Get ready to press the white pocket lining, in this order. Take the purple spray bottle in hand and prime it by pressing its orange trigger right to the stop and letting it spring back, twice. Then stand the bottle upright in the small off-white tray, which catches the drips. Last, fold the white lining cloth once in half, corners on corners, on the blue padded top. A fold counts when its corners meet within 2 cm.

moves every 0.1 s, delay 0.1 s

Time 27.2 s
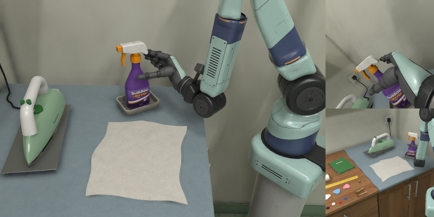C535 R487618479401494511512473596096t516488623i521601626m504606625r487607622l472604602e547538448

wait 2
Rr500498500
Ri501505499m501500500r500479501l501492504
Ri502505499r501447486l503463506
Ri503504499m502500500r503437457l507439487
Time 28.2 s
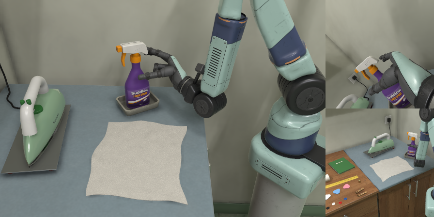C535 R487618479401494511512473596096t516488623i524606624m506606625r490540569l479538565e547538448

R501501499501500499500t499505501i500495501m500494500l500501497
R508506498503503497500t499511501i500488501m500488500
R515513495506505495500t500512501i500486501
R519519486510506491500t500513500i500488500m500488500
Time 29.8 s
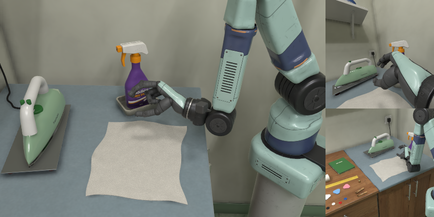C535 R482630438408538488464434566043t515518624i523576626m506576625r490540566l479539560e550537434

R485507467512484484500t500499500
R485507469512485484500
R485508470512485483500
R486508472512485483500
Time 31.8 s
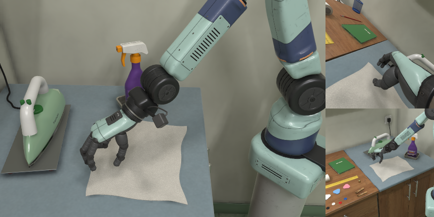C535 R465644396487599489410483461044t515517624i523576626m506576625r490540566l479539560e558532446

R492505481511483489500
R493509484508485491500
R495513488506489493500
R498512493503493496500
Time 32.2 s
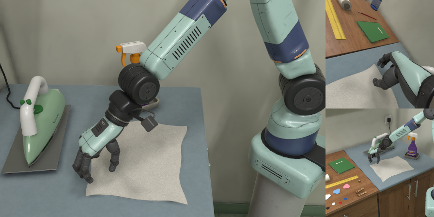C535 R464646392497600498416497446044t515517624i523576626m506576625r490540566l479539560e550536452

hold
hold
R500501500
hold
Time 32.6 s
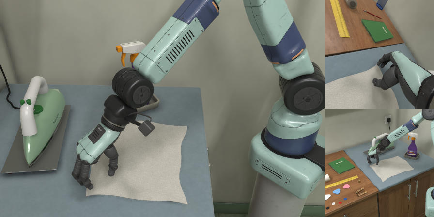C535 R463648390500600500419500442044t515517624i523576626m506576625r490540566l479539560e546539453

hold
R500504500
R499511501
R499517501
R499520502
R500517501
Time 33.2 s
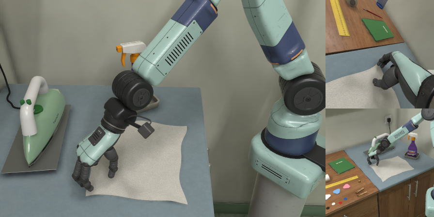C535 R463652391500600500418500442044t515517624i523576626m506576625r490540566l479539560e544541452

R500513501
R500508500
hold
R501506501i501501500
R501504501t501501501
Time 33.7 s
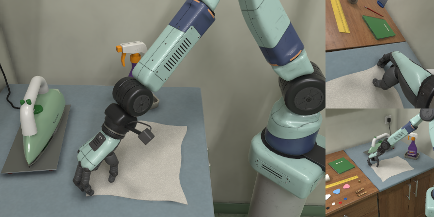C535 R463655391499600500418499442044t515517624i523575625m506575625r490540566l479539560e543541452

R501503501m501501501
Rt501501501
Rm500501501
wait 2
R501504500501500499500t500506499i500495500m500495500
R502503501
Rt500506500
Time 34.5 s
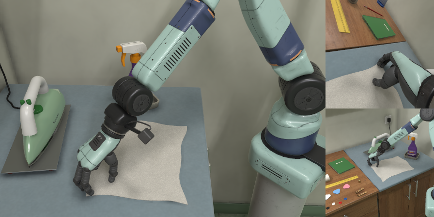C535 R463654391500600500418500442041t515519625i524574625m506575625r490540566l479539560e543541452

R503503502501500499500t500504500i500495500m500495500
R503504502t500503500i500495500m500495500
R503504503t500504500i500495500m500495500
R504504503t500504500i500494500m500495500
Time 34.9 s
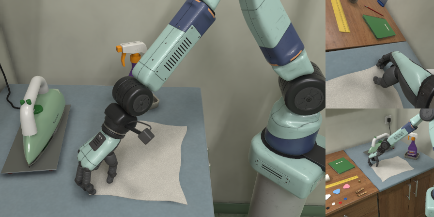C535 R463654391500600501418500442031t515524624i524571626m506569625r490540566l479539560e543541452

R504504503t500504500m500495500
R504504503t500504500i499494500m500495500
R504504503t500504500i499499500m500495500
Rt500504500m500495500
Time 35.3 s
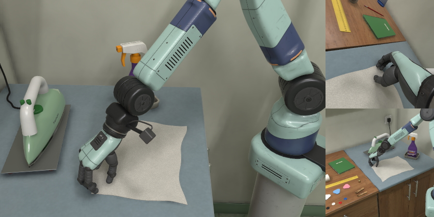C535 R464654391500600501418500442022t515529624i524569626m507564625r490540566l479539560e544540452

Rt500504500m500495500
R502504502t500504500m500494500
Rt500504500m500494500
Rt499505500m500494500
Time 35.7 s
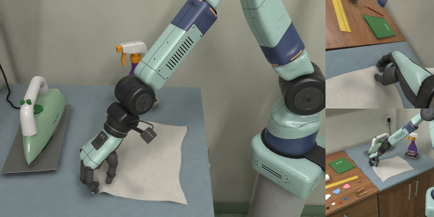C535 R464654392500600501418500442016t516533625i523569626m507560626r490540566l479539560e544540452

Rt499505500m500500499
Rt500505500
Rt500505500
Rt500506499
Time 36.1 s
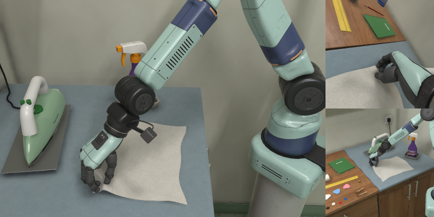C535 R464654392500600501418501442011t515537625i523568626m507558625r490540566l479539560e544540452

Rt500508499
Rt500508499
hold
hold
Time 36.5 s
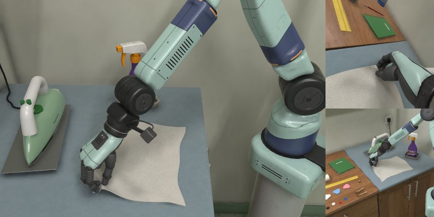C535 R464654392500600501418501442004t515545625i523568626m507559625r490540566l479539560e544540452

Rt500503498i500496499m499498499
R500500500500500500500t501513494i500492498m499493497r500500497l500500498
R501501500500500499500t503521489i499487496m499489495
R501501501t503522489i499488497m499488495r500500497l501500497
R501500501501500499500r500500497l501501497
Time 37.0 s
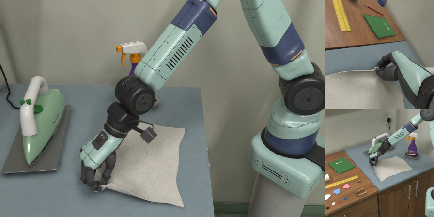C535 R465655392501600501418501442000t516548623i523562624m506559625r490540564l479539558e544540452

R501498500501502499500r500500497
R500493499501507499500r500500497l500500498
R500486498500512499500r500500497l500500498
R502480497500516500500l500500498
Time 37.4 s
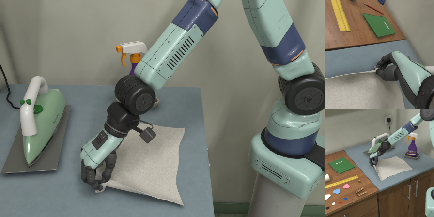C535 R465653392502600502415502447000t516548623i524561624m505558625r490540560l479540555e546539449

R505478497500518500500r500501497l500501498
R508478496500517500500l500501498
R509481497500515500500l500501498
R506487497500510500500r499501498
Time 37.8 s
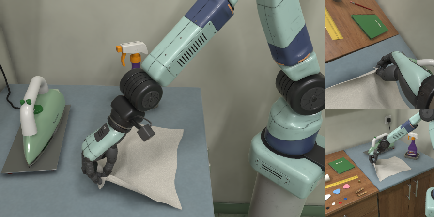C535 R466647391502600501407502462000t516548623i524561624m505558625r490541558l478541552e553535440

Rl500501499
R501498500501502500500r499501499
Rr500502499
hold
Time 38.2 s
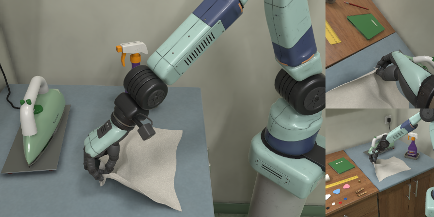C535 R468645391502600501405502468000t516548623i524561624m505558625r490542556l478542551e558533436

hold
R504496498500504500500
R510491495500510500500
R518486491500516500500
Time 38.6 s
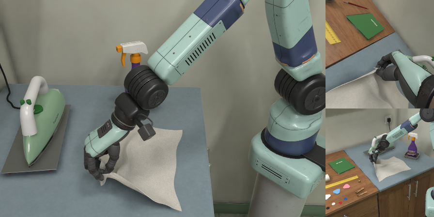C535 R468644390502600501405503470000t516548623i524561624m505558625r490543556l478542551e559532435

R525484490501521500500
R532485489501524499500
R536488489501526500500
R538494489500525500500
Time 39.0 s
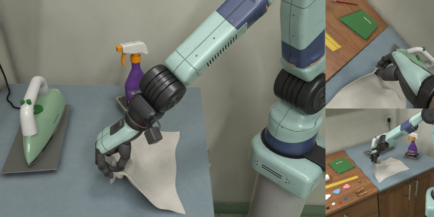C535 R478639387503600501400503496000t516549623i524561624m505558625r490543556l478542551e572529426

R537499490500524500500
R529502493500519500500
R517502496
hold
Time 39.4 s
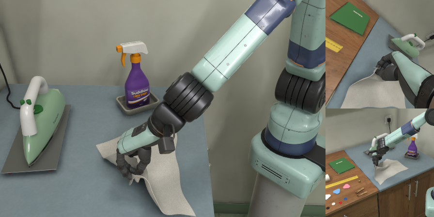C535 R488639384503600500402503518000t516549623i524561624m505558625r490543556l478542551e578528423

hold
hold
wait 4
R503496504502502506500
R505492508504504512500
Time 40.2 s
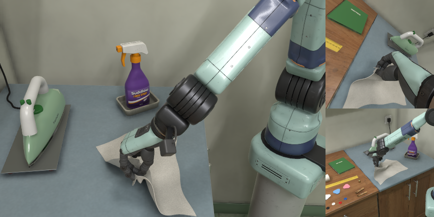C535 R489639384503600500402503520000t516549622i524561624m505557625r490543556l478542551e579528422

R509489511505506518500
R512490511506508521500
R516494510506510522500
R519499507507512521500
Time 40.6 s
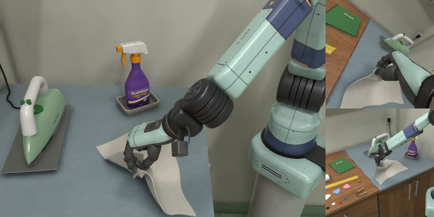C535 R491636388485599506405484527000t516549623i524561624m505557624r490543556l478542551e586527421

R522504503507514519500
R524508499506514517500
R518507499504511512500
hold
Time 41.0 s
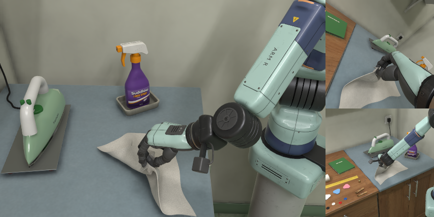C535 R497637389466593517415462538000t516549623i524561624m505557624r490543556l478542551e589530413

R504502500
R501501500501501500500
hold
hold
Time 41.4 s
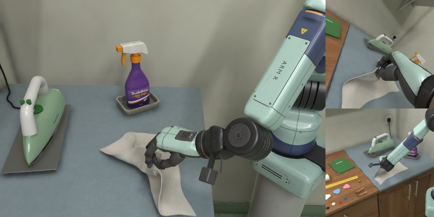C535 R499638390464591520418459541000t516549623i524561624m505557624r490543556l478542551e589530412

hold
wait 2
R502500499
R509504496500505500500
R518510492500511500500
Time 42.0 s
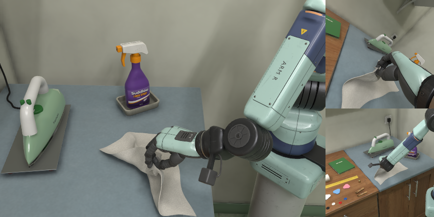C535 R499638389464591520418459541000t516549623i524561624m505557624r490543556l478542551e589530411

R522517489499516498500
R522521488498517497500
R515517491498513497500
hold
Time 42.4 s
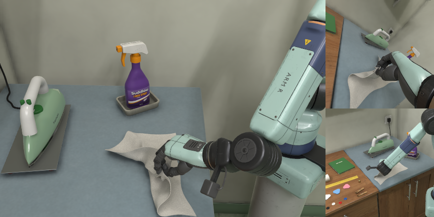C535 R506643386469592524425461554000t516549623i524561624m505557624r490543556l478542551e588534404

R503504498
hold
hold
hold
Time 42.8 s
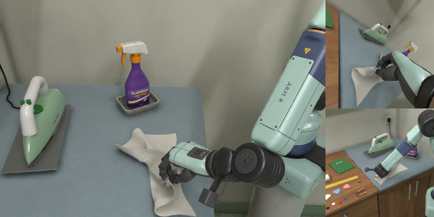C535 R507645385471592525427462557000t516549623i524561624m505557624r490543556l478542551e587534403

hold
hold
hold
hold
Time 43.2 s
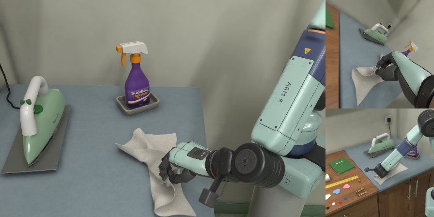C535 R507645385471592525427462557000t516549623i524561624m505557624r490543556l478542551e587534403

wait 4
R500501500499501499500
R500508497496504495500
R499515493492508491500
R499518489490510488500
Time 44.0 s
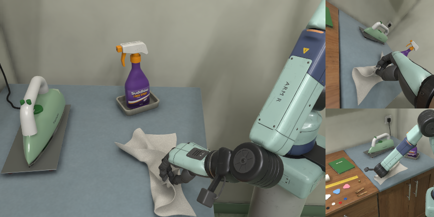C535 R507646385474594523428465559000t516549623i524561624m505557624r490543556l478542551e587534403

R500517488489510488500
R500511490491507491500
hold
hold
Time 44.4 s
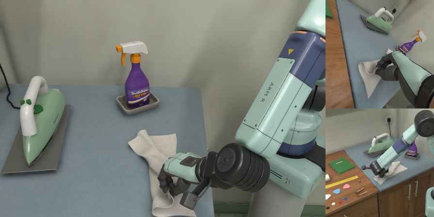C535 R508651381488598514431481570000t517549623i524561624m505557624r490543556l478542551e582536402

hold
hold
hold
hold
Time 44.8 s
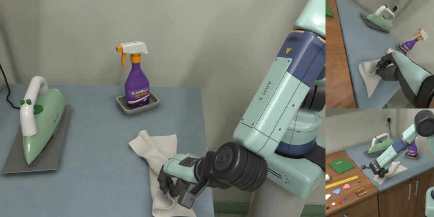C535 R508651381489598514431482570000t517549623i524561624m505557624r490543556l478542551e581536402

R496494500503496503500
R490490499505491505500
R485492497504487504500
R483499496502486502500
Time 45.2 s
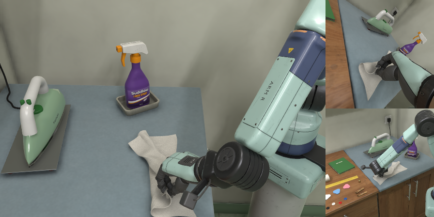C535 R505649381484597516427477564000t517549623i524561624m505557624r490543556l478542551e582535402

R487507495497488497500
R493512496494492493500
R498510497494495493500
hold
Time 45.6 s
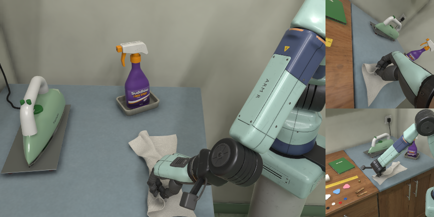C535 R502652379487599511419484557000t517549623i524561624m505557624r490543556l478542551e580535404

hold
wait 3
Rt501515492i499495498m500492496r500500501
Rt500497499i499503500m501503499r500500503l501498502
Rt499477502i500512501m501515501r500498507l501498506
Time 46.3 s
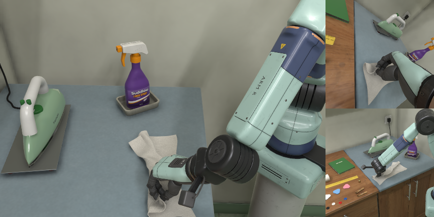C535 R502652379489599509418485556000t517549622i524561624m505557624r490543556l478542551e580535404

Rt499473502i500514501m501518501r500497508l501498507
Rt498471502i500512501m501517501l500499505
Rt499484500i500506500m500508500r500498503l500499504
Rt499493500i500502500r500500502l500500502
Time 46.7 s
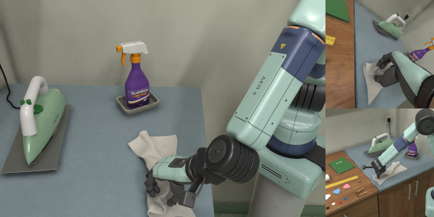C535 R502652379489599509418485556039t515521624i523575625m506575625r490540564l479539558e580535404

hold
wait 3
R500499500
R500498500
R500497500
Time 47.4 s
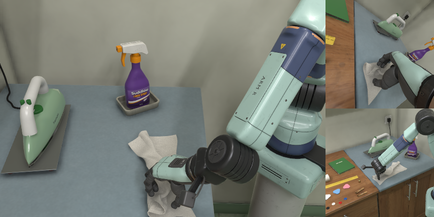C535 R502652379489599509418485556044t515517624i523576625m506577625r490540566l479540560e580535404

R500495500
R500493500
R500489500
R500483500
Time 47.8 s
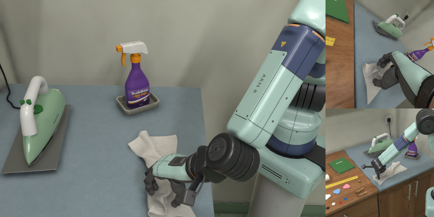C535 R502651379489599509418485556044t515517624i523576625m506577625r490540566l479540560e580534405

R499476506
R499467516500501499500
R495465532498503497500
R490467547494505493500
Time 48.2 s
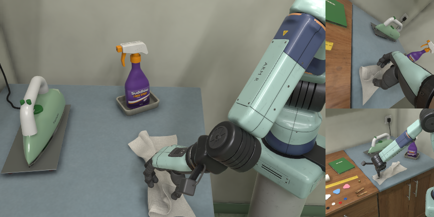C535 R502642382489599509419486556044t515517624i523576625m506577625r490540566l479540560e583530414

R484477560490508490500
R479488566487510487500
R476498568486512486500
R475504569485513485500
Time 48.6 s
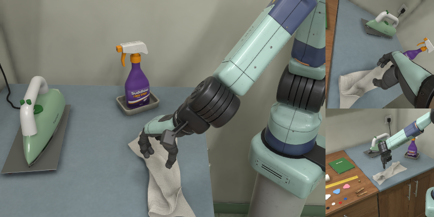C535 R498636397499600501422499563044t515517624i523576625m506577625r490540566l479540560e585527425

R474506568485513485500
R474507568485513485500e476504506
R476506562486512486500
R480505552488510489500
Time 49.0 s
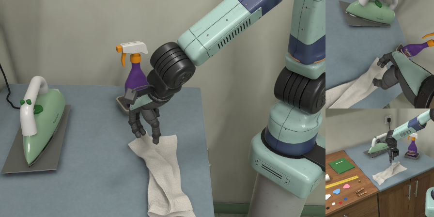C535 R490637421517597481436525572044t515517624i523576625m506577625r490540566l479540560e577527430

R486504537492507492500
R492502521
hold
hold
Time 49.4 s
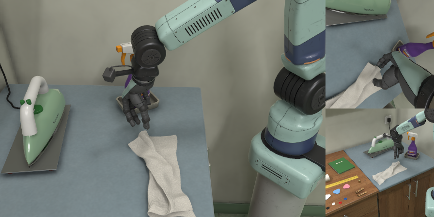C535 R485638432523593471444537574044t515517624i523576625m506577625r490540566l479540560e571528432

R500500501500500500500
hold
hold
R503501498499505500500
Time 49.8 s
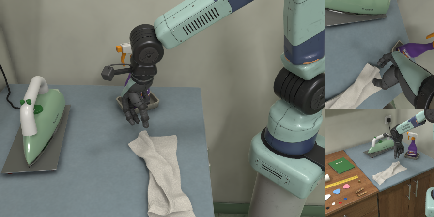C535 R485638433523593471444538574044t515517624i523576625m506577625r490540566l479540560e571528432

R505501495498510500500
R508502492498516500500
R510502490497520500500
R511502488497522500500
